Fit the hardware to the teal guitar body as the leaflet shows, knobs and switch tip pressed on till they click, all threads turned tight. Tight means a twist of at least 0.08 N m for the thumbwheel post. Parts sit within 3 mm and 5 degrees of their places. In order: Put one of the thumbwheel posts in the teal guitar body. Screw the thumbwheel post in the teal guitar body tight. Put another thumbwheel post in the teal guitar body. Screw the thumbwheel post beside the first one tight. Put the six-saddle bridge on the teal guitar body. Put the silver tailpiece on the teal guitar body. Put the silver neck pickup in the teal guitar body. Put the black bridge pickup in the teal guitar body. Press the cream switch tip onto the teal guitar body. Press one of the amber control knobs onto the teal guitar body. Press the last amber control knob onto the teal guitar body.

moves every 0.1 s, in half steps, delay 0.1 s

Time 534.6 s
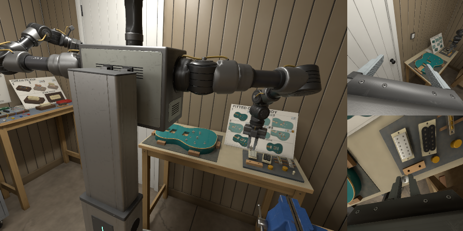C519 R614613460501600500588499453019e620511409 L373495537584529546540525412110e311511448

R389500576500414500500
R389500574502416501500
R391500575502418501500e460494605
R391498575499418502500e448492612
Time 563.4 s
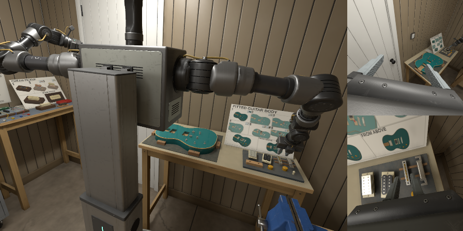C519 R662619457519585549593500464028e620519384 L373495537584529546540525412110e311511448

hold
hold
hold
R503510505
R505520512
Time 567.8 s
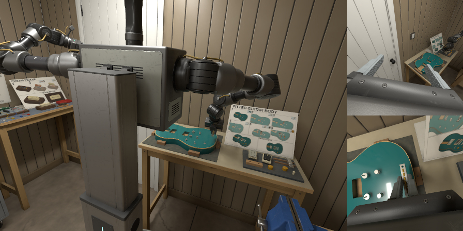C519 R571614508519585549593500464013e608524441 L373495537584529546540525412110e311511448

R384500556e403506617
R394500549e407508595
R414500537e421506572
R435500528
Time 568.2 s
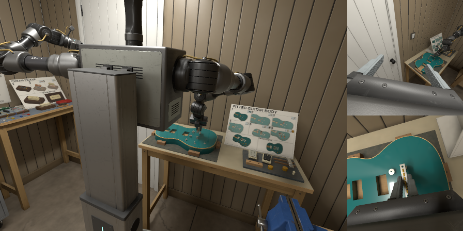C519 R549614518519585548593499464013e591525464 L373496538584529546540524412110e311511448

R458504518
R474508512
R490512506
R495512503
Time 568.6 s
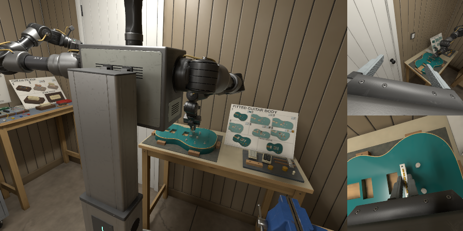C519 R541615522519585548593500464013e581526472 L373495537584529546540525412110e311511448

R500510500
R501506498
hold
hold
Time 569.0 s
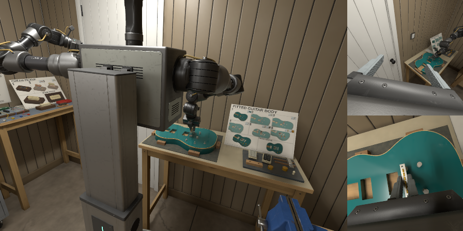C519 R541617522519585548593500464013e581528472 L373495537584529546540525412110e311511448

hold
R500502500
R500506500502500501500
R501512498
R501512498
R501512498
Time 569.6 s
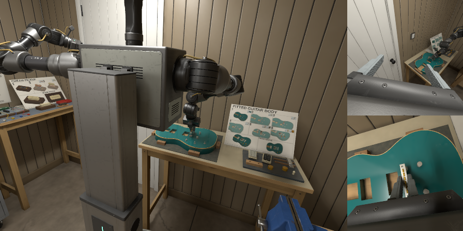C519 R541618522519585549593500464013e581529471 L373495537584529546540525412110e311511448

R500510500
R500510500
R500508500
R500510500
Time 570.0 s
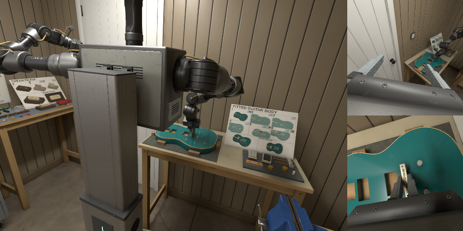C519 R541620522519585549593500464013e581531471 L373495537584529546540525412110e311511448

R500510500
R500510500
R500506500
hold
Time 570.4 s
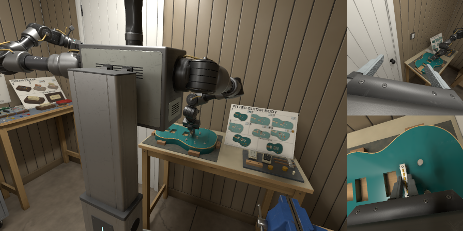C519 R541622522519585549593500464013e581532471 L373495537584529546540525412110e311511448

hold
R500500500
hold
hold
hold
R500500500500500500511
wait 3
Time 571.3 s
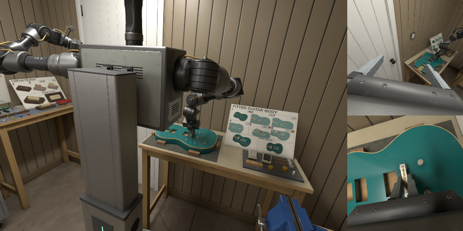C519 R541622522519585549593500464017e581532471 L373495537584529546540525412110e311511448

R500498500
R500490500
R502478501
R504462499
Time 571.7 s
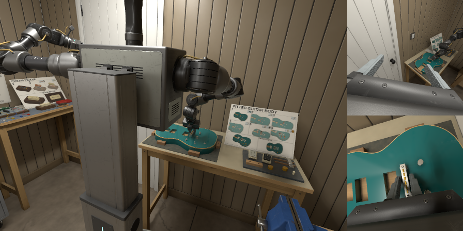C519 R541622522519585549593500464024e581532471 L373495537584529546540525412110e311511448

R512456495
R529466485
R553482471500500500508
R584494456
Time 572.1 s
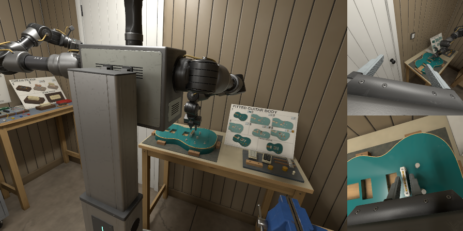C519 R543615521519585549593500464024e583527470 L373496537584529546540524412110e311511448

R608498444
R623502435e600484388
R627500432e598484371
R627500432e589486360
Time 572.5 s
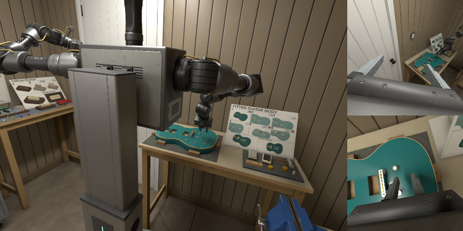C519 R562614511519585549593500464032e600525454 L373495537584529546540524412110e311511448

R627500432
R627500432
R627500434
R627500434
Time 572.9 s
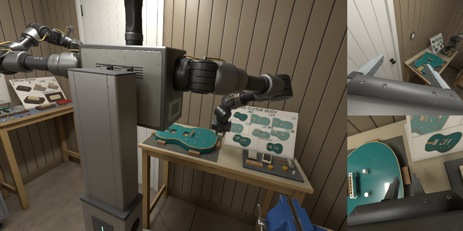C519 R587614498519585549593500464032e615523426 L373495537584529546540525412110e311511448

R627500432e522484378
R627498432
R629498433
R627500434
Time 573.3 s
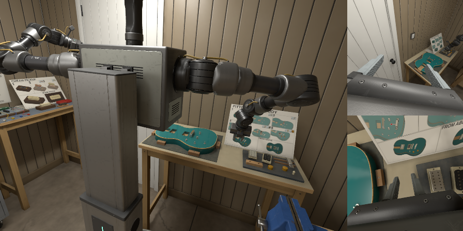C519 R612614485519585549593500464032e620520402 L373495537584529546540525412110e311511448

R629500433501500498500
R629500433
R627500434
R627500434500500500500
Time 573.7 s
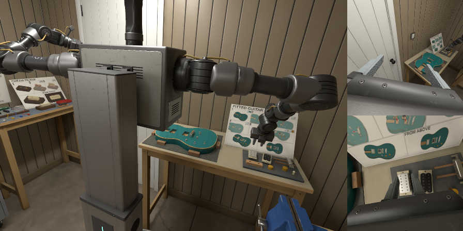C519 R636614472519585550594500465032e620519386 L373495537584529546540525412110e311511448

R623500435
R615500439
R603500447e500498506
R583500458
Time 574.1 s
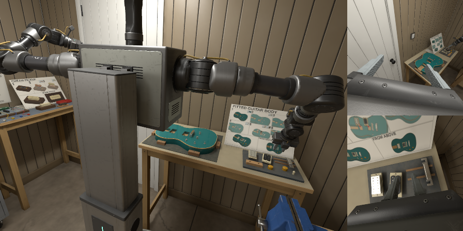C519 R660614459519585550594500465032e620519381 L373495537584529546540525412110e311511448

R562502469
R539510479
R522518487
R510526494
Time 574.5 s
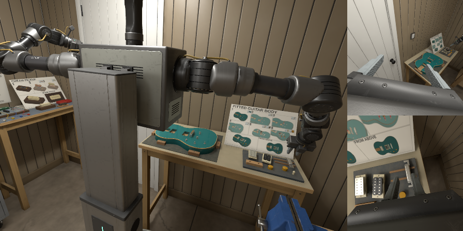C519 R674615452519585550594500465032e620520384 L373495537584529546540525412110e311511448

R502528499
R500522500
R500514500
hold
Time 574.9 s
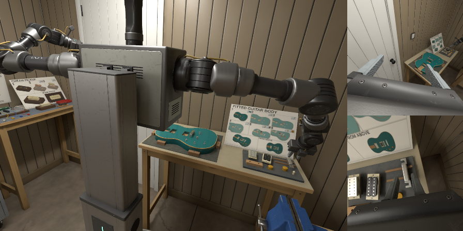C519 R675620452519585549594500465032e620522387 L373495537584529546540525412110e311511448

hold
hold
R503508505
R505520512
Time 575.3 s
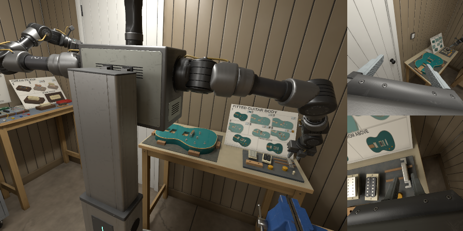C519 R675620452519585550594500465032e620523387 L373495537584529546540525412110e311511448

R507534520
R508540523500502500500
R508540523
R507534520
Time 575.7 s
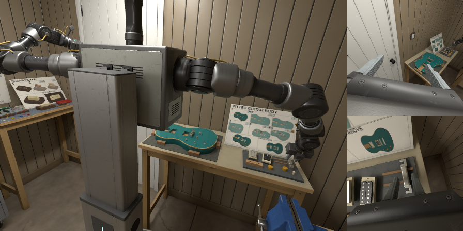C519 R676627456519585549593500464032e620527393 L373495537584529546540525412110e311511448

R506526516
R503518511
R503510505
hold
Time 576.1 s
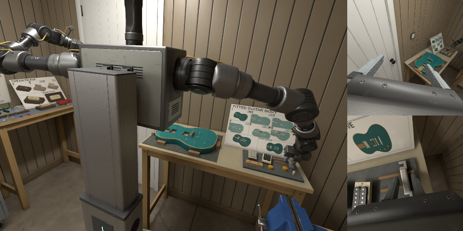C519 R677632458519585549593500464032e618533399 L373495537584529546540525412110e311511448

hold
R501500498500500500476
hold
hold
hold
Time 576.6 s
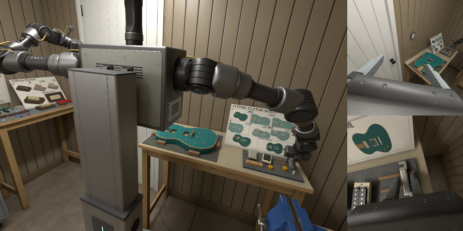C519 R677632458519585549593500464020e618534400 L373495537584529546540525412110e311511448

hold
hold
R500484500
R500466500
R497434503
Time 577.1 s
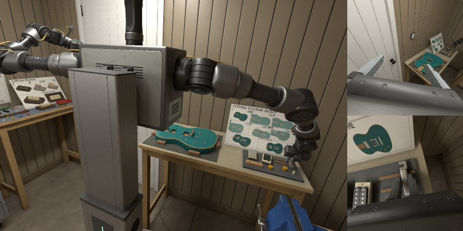C519 R677630458519585549593500464017e618533399 L373495537584529546540525412110e311511448

R484418506
R460424518
R432452532
R402478549
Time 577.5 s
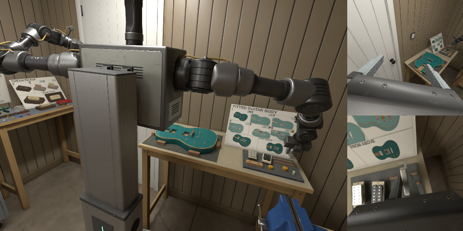C519 R673617461520585549593500464017e620523392 L373495537584529546540525412110e311511448

R381492558e501484488
R367500564e501486504
R363500565
R360500567
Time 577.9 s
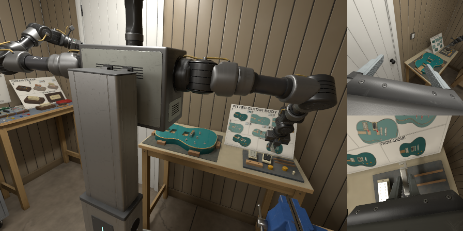C519 R650615472520585549593500464017e620519389 L373495537584529546540525412110e311511448

R361500565
R360500567
R360500567e498504580
R362500567
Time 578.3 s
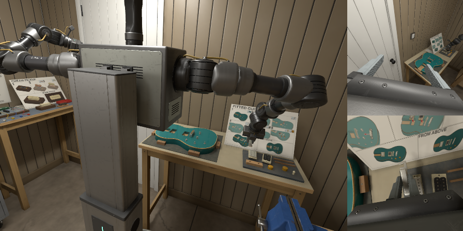C519 R623616484520585549593500464017e621520397 L373495537584529546540525412110e311511448

R363498565
R363500565
R361500565e469512626
R363500563e454510637
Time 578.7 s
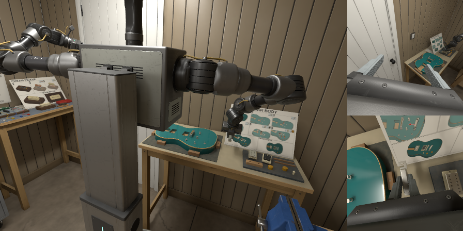C519 R596615497519585550593500464017e618522417 L373495537584529546540525412110e311511448

R365498564e440508641
R375500560e430512632
R386500555e427510619
R408500542
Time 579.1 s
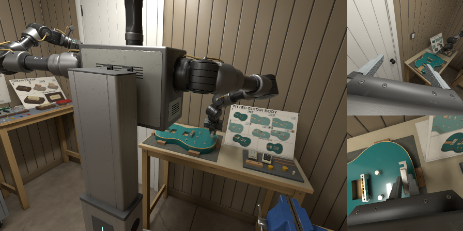C519 R571616509519585550593500464017e607524443 L373495538584529546540525412110e311511448

R427502533
R456510519
R472520511
R490530506
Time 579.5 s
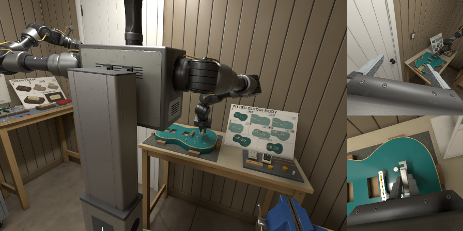C519 R558617515519585549593500464017e596526458 L373495537584529546540525412110e311511448

R495534503
R500528500
R500516500
R501508498
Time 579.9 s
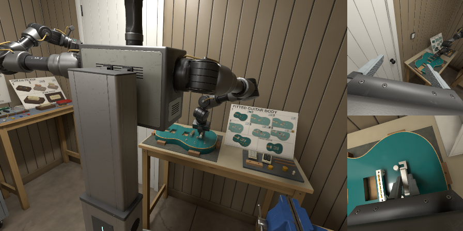C519 R557622516519585549593500464017e594531459 L373495537584529546540525412110e311511448

hold
hold
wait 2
R498500501
R496500501
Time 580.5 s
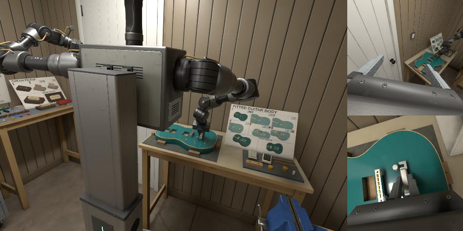C519 R557623516519585549593500464017e595532458 L373495537584529546540525412110e311511448

R491500502
R491500504
R491500502
R496502501
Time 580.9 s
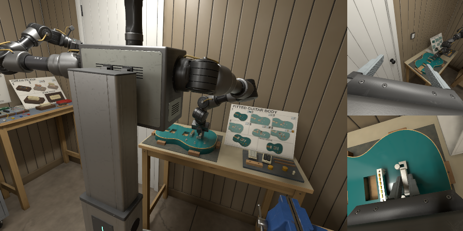C519 R556623516519585549593500464017e594532459 L373495537584529546540525412110e311511448

R498502501
R498504501
R495502503
R496502501
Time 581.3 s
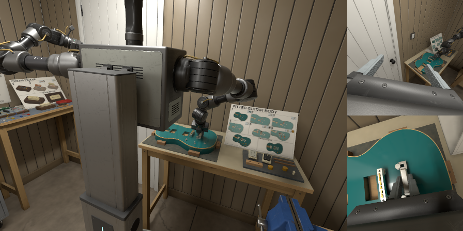C519 R555624516519585549593500464017e593532460 L373495537584529546540525412110e311511448

R493502502
R491500502
R489500503
R489500503
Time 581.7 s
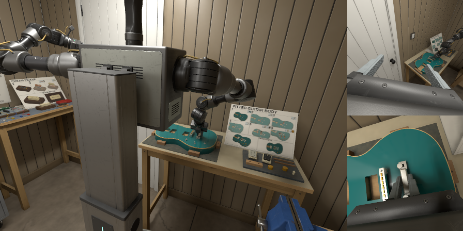C519 R554624517519585550593500464017e592533461 L373495537584529546540525412110e311511448

R491500504
R493500502
hold
R498500501
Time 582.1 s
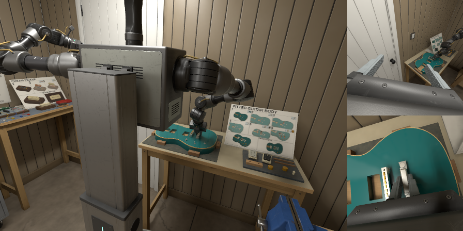C519 R552624517519585549593500464017e591533462 L373495537584529546540525412110e311511448

hold
hold
hold
R498500501499500502511
hold
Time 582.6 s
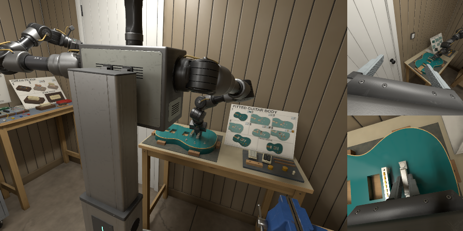C519 R552624517520585549593500464017e590533462 L373495537584529546540525412110e311511448

hold
hold
R502494499
R502484499
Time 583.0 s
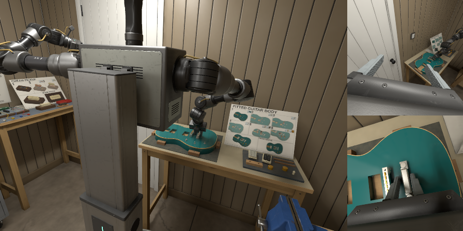C519 R552624518519585549593500464028e591533462 L373495537584529546540525412110e311511448

R504468499
R505452497
R515452490
R530466479e526468480
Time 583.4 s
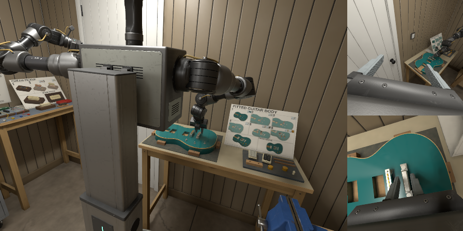C519 R553617517519585549593500464028e592530462 L373495537584529546540525412110e311511448

R555484463500502500523e545478454
R580494447e566486422
R601500431500502500500e579488395
R611502424e583490373
